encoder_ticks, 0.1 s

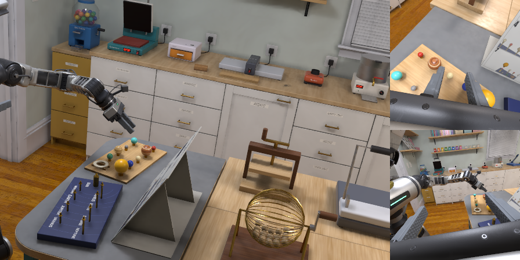R joints 49 28 -9 104 -53 87 -42, 372 -97 1257, -26 96 -7, 95 27 13, 110. L joints 2 73 5 120 -142 80 58, 456 475 1040, 61 39 -69, 54 -84 0, 40. Torso joints 446. Camera 1536 -968 1826, -45 81 -39, 84 53 13
2610,2371,1946,3236,1442,3039,1576,110,2071,2874,2111,3412,438,2962,2712,40,446

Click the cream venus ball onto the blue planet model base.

2610,2371,1946,3235,1442,3039,1575,110,2048,2828,2064,3362,364,2889,2709,40,446
